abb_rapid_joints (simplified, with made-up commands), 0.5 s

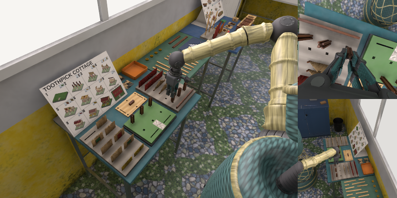R joints 141 55 33 119 -71 -67 41, 626 -333 99, 0 0 -100, -10 100 0, 15. Torso joints 509. Camera 193 370 890, 45 -52 -72, -74 -68 3
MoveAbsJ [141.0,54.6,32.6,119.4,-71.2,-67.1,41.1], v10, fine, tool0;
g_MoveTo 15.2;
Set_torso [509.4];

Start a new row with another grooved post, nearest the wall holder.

MoveAbsJ [139.1,44.5,39.5,121.2,-65.8,-65.0,50.4], v300, fine, tool0;
g_MoveTo 0.4;
